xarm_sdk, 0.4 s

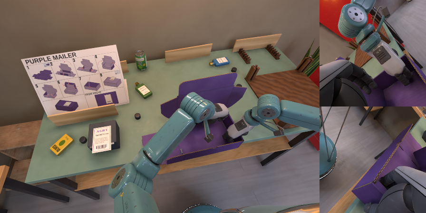R 410 -140 822, 8 -28 -96, -4 96 -29, 5, tips 16 46 122, 21 66 124, 4 66 122. L 445 -18 942, 14 -3 -99, -30 95 -7, 52, tips 15 -14 124, 21 -80 126, 4 -80 125. Base. Camera 143 228 1517, 59 -8 -81, -18 -98 -4
right.set_servo_cartesian([410.0, -140.2, 821.7, -163.2, 3.8, -176.6])
right.set_gripper_position(40)
right.move_thumb(15.6, 46.0, 122.1)
right.move_index(20.8, 65.5, 124.0)
right.move_middle(4.4, 65.5, 122.3)
left.set_servo_cartesian([444.6, -18.3, 942.1, -175.8, 7.2, -162.2])
left.set_gripper_position(458)
left.move_thumb(15.1, -13.6, 124.3)
left.move_index(21.2, -80.3, 125.8)
left.move_middle(4.1, -80.4, 125.3)
base.move(0.0, 0.0, 0.0)

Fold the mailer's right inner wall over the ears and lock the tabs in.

right.set_servo_cartesian([409.0, -141.0, 817.4, -162.9, 3.4, -176.7])
right.set_gripper_position(0)
right.move_thumb(18.5, 72.6, 106.8)
right.move_index(20.3, 52.9, 120.0)
right.move_middle(4.5, 60.2, 121.0)
left.set_servo_cartesian([473.3, -85.8, 921.1, -177.0, 8.8, -175.6])
left.set_gripper_position(464)
left.move_thumb(15.3, -13.3, 124.3)
left.move_index(21.2, -80.0, 125.7)
left.move_middle(4.1, -80.7, 125.6)
